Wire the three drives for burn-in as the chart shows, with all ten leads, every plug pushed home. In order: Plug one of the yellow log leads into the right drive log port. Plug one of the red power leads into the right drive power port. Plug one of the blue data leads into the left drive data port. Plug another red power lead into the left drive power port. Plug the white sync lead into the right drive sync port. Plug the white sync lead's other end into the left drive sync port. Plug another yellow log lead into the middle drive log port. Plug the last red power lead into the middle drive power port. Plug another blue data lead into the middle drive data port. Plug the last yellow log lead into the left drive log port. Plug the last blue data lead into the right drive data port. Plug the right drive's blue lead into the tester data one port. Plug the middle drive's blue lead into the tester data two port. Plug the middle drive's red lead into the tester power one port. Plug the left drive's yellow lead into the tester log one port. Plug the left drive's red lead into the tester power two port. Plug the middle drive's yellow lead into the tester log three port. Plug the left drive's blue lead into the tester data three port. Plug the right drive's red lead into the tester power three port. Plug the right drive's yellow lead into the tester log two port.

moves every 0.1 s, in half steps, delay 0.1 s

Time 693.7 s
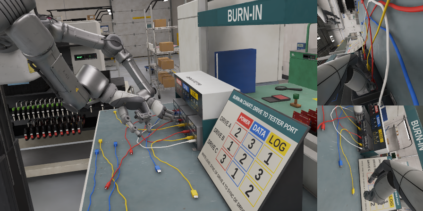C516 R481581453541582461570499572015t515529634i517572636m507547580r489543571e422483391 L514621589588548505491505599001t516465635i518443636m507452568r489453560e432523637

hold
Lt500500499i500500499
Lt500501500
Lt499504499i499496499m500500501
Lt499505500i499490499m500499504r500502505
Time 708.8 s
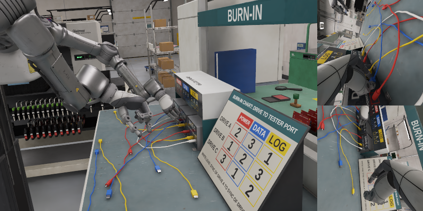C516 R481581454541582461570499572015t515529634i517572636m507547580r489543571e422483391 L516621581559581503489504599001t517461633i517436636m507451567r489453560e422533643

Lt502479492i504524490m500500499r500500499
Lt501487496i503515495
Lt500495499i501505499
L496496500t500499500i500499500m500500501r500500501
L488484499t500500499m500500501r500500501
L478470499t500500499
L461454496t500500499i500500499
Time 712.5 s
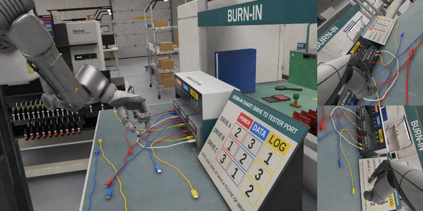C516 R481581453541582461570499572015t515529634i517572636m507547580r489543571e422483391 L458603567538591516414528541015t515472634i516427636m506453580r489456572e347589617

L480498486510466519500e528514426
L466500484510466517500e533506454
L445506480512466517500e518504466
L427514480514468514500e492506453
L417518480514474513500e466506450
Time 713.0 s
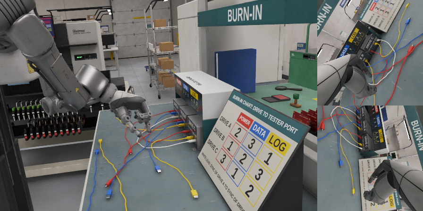C516 R481581454541582461570499572015t515529634i517572636m507547580r489543571e422483391 L449604563516593532402512515015t515471634i516427636m506453580r489456572e352592602

L413518480513480509500e453504459
L413516482513484507500
L418520483513484507500
L434530486515480508500
L452538485519476510500
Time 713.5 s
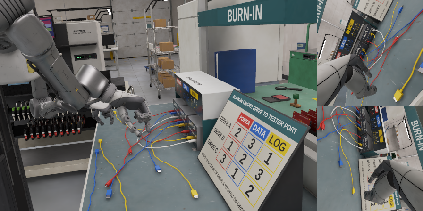C516 R481581454541582461570499572015t515529634i517572636m507547580r489543571e422483391 L427609559504590544400505498015t515472634i516427636m506453580r489456572e339592592

L468536488521478510500
L477530491519480506500
L481524494513484505500
L486516498508490503500
L490508499504496502500
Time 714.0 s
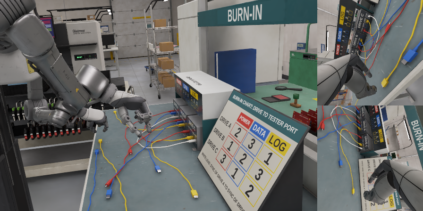C516 R481581453541582461570499572015t515529634i517572636m507547580r489543571e422483391 L420617557490582557402501481015t515472634i516427636m506453580r489456572e337592581

L494502501502498502500
hold
hold
hold
hold
L498516502
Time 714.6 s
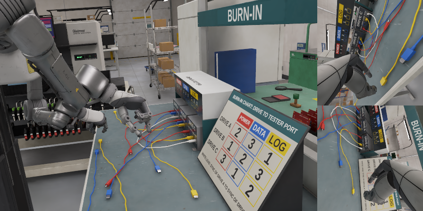C516 R481581453541582461570499572015t515529634i517572636m507547580r489543571e422483391 L419618557488581558402500480015t515471634i516427636m506453580r489456572e337592580

L498532500498500500500e503500510
L498540500
L500540502
L500536502
L498528500
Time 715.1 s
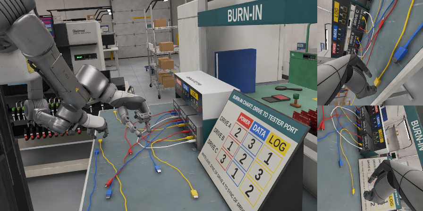C516 R481581454541582461570499572015t515529634i517572636m507547580r489543571e422483391 L419626557488581558402500480015t515471634i516427636m506453580r489456572e337592581

L496516500
hold
hold
Lt500498500i500503500
Lt501495500i501506500
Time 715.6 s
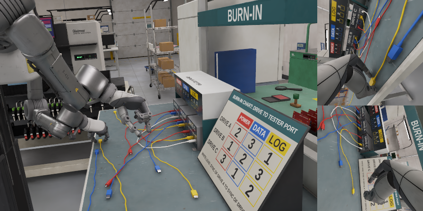C516 R481581453541582461570499572015t515529634i517572636m507547580r489543571e422483391 L419629556488581557402500480015t515472634i516427636m506453580r489456572e337592582

hold
Lt501495500i501507500
Lt501496500i501509499
Lt501496500i502510499
Lt501496500i502511499
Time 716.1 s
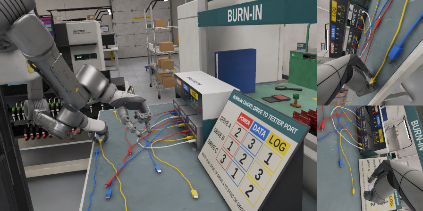C516 R481581453541582461570499572015t515529634i517572636m507547580r489543571e422483391 L419629556489581557402501480007t516465634i516431637m506453580r489456572e337592582

Lt501496500
Lt500498500i501511499
Lt500492498i502514496m500500499r500500499
Lt502483494i504523491m500500496r500500497
Lt503476490i506529487
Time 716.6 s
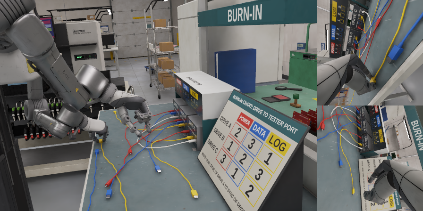C516 R481581453541582461570499572015t515529634i517572636m507547580r489543571e422483391 L419629556489581558402501480003t516463635i516434637m506453580r489456571e337592582

Lt502476490i505528488r500500497
Lt502476491i505529488m500500497r500500497
Lt502476491m500500497r500500497
Lt502476491m500500497r500500497
Lt502476491m500500497r500499497
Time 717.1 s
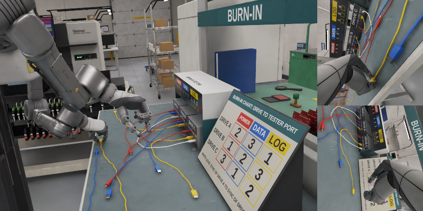C516 R481581454541582461570499572015t515529634i517572636m507547580r489543571e422483391 L419629557489581558402501479002t517461634i518435637m507453574r489456565e337592582

L496506500t502476491m500500497r500499497
L496500500t502477491m500500497r500499497
L496490498t503476491m500500497r500499497
L497472492498506500500t503476491m500500497
L500452486500512496500t503479493i502526490m500499497r500499498
L502430480501518494500t502486496i500518494r500498499
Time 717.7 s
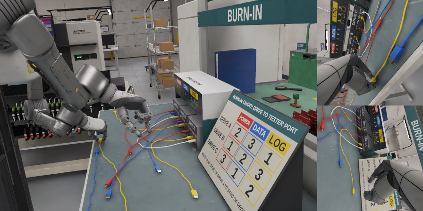C516 R481581453541582461570499572015t515529634i517572636m507547580r489543571e422483391 L419626556489581557402500481002t516462634i520435637m507453570r489455561e337592581

L505416475501522494500t502488496i500515495e518502502
L516418486503528494500t503484495i503517494r500499500e530504517
L533430504505534493500t503482494i503519493
L546456529505536493500t504479493i504522492
L554480548504536496500t504477492i504524491
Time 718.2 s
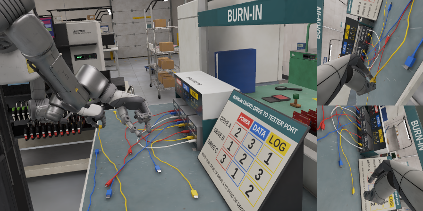C516 R481581453541582461570499572015t515529634i517572636m507547580r489543571e422483391 L424607552507580560400506504003t516463635i517436637m507452568r489453560e341592586

L559494559504536496500t504474490i505526489
L564498561505538495500t504474490i505527489e539486610
L568500563505538495500t504474490e544478616
L570500564504538496500t504475490e542470616
L564500565504538496500e536462617
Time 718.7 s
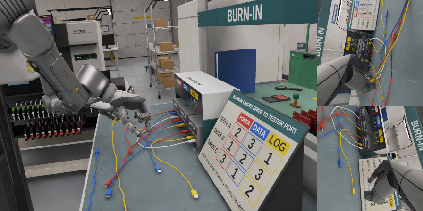C516 R481581454541582461570499572015t515529634i517572636m507547580r489543571e422483391 L441605566530577557407508537003t516463634i517436637m507452568r489453560e351590611

L556500564504538496500e530452617
L556500564503538494500e529444613
L560500565503538494500e531436609
L562502565504538496500e534428603
L564502565504538496500e535422595
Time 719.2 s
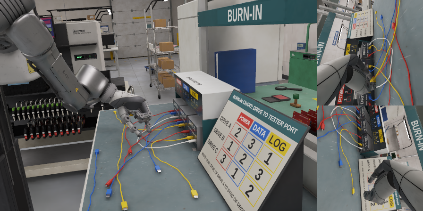C516 R481581454541582461570499572015t515529634i517572636m507547580r489543571e422483391 L459605581551572547426509566002t516462634i517436637m507452568r489453560e359577640

L564500567504538496500
L564502567504538498500
L566508567504538498500
L568516565504538500500
L569532560502538504500
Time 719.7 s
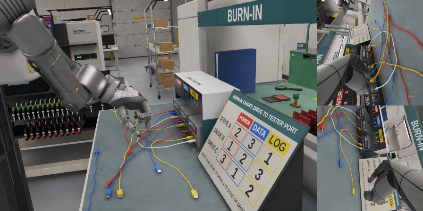C516 R481581454541582461570499572015t515529634i517572636m507547580r489543571e422483391 L477606597566569530452507588002t516462634i517436637m507452568r489453560e369558661

L569548556501536508500
L568558550501532512500
L565558543502528514500
L562540533500520516500
L557520524498512518500
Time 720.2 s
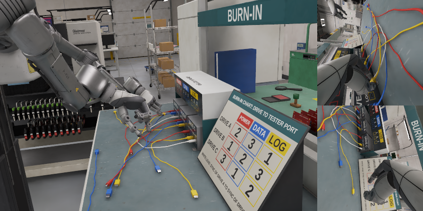C516 R481581454541582460570499572015t515529634i517572636m507547580r489543571e422483391 L495618609568573511481503598002t516462634i517436637m507452568r489453560e390542664

L544504513498504518500
L529496507498500514500
L513494505499500508500
L502496502t505478492i504524490
Lt504486496i502517494
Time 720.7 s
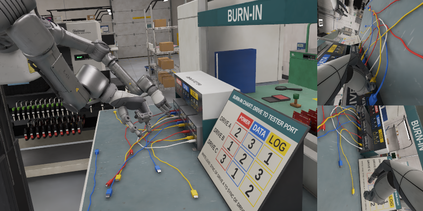C516 R481581454541582461570499572015t515529634i517572636m507547580r489543571e422483391 L506621612559581507485503599002t516462634i517436637m507452568r489453560e408530659

Lt504488496i500515495
Lt504488496
Lt505487496i501514495
Lt505486496
L498498498t505486496
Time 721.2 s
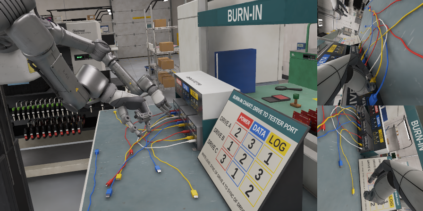C516 R481581454541582461570499572015t515529634i517572636m507547580r489543571e422483391 L506621612558581507486502599003t516463634i517435637m507452568r489453560e408530659

Lt505487496
Lt505487496
Lt505487496
Lt505487496
L502498502t505485495i502516495
L509494507496502498500t505485495
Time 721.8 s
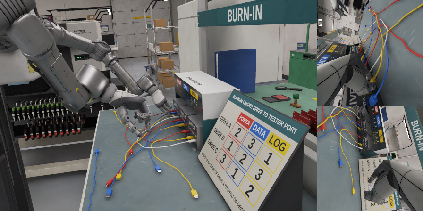C516 R481581454541582461570499572015t515529634i517572636m507547580r489543571e422483391 L506621612558581507486502599003t516463634i517435637m507452568r489453560e408530659

L511494507t505485496
L507496505498502500500t505486496
L504498504t505486496
L504498502t505486495i503517494
L506498501t505486495
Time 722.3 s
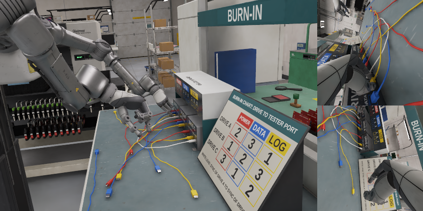C516 R481581454541582461570499572015t515529634i517572636m507547580r489543571e422483391 L508621613559581504487504599003t516462634i516435637m507452568r489453560e410529658

L506498501t505486496
L506498501t505483494i503519493
Lt506480493i504522492
Lt506477492i504525491
Lt506474490i505527489
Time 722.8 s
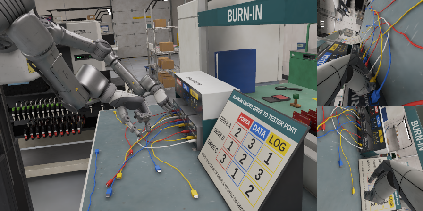C516 R481581454541582461570499572015t515529634i517572636m507547580r489543571e422483391 L509620613559581504487504599003t516463634i517435636m507452568r489453560e411529657

Lt507472489i505530487
Lt506471488i506532486
hold
L504498502t507464483i508539480
L508500503500502498500t508463481i509541478
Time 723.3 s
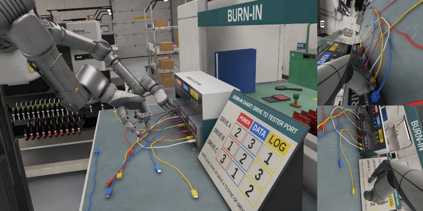C516 R481581454541582461570499572015t515529634i517572636m507547580r489543571e422483391 L509620613559581504487504599002t517462634i517435637m507452568r489453560e411529657

L513500505498504498500t508462481
L515502504
L519500506498502498500
L521502506498502498500
L517502504500500500500
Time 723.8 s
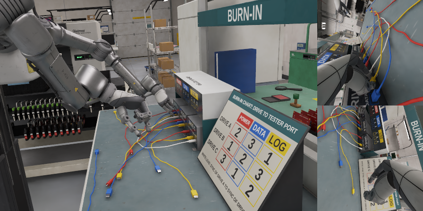C516 R481581454541582461570499572015t515529634i517572636m507547580r489543571e422483391 L511620614559581501490506599001t517461634i517435637m507452568r489453560e413530655

L514500500504496500500t505464482i509542477
L510500499506494499500t505464482
L504500500t505463482
L498500498t505463482
L496500498t505463481
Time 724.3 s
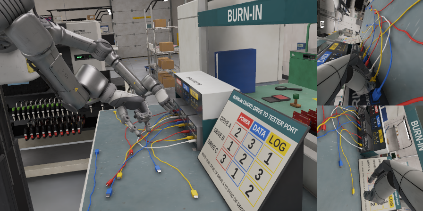C516 R481581454541582461570499572015t515529634i517572636m507547580r489543571e422483391 L511620613559581504487504599001t517461634i517435637m507452568r489453560e413529656

L494500499t505463481
Lt505463481
Lt505463481
Lt504466484i508539480
Lt505463481i509542477
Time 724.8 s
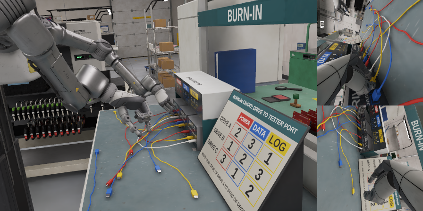C516 R481581454541582461570499572015t515529634i517572636m507547580r489543571e422483391 L511620613559581504487504599002t517461634i517435637m507452568r489453560e412529657

Lt502480493i504523492
L498498500t500499500i501500500
Lt500501500i500499500
hold
Lt500500499i499500499
